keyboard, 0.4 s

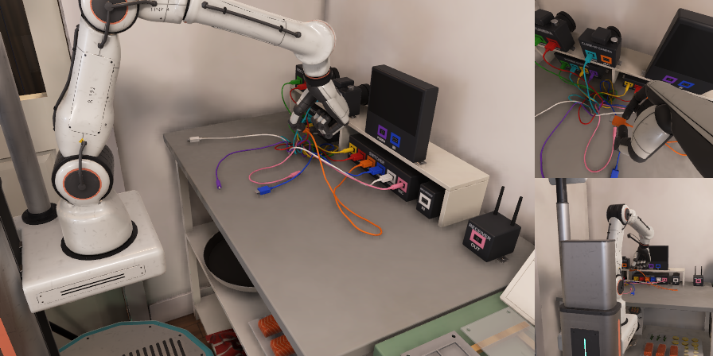R 95 513 1108, -44 88 20, 87 36 34, 5, tips 24 48 154, 26 84 157, 9 64 89, -15 61 79, -32 59 72. Base. Camera 1504, 0 51 86, 100 1 0

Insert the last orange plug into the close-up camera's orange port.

> d6 r17 w33 k4 e22 l3 x5
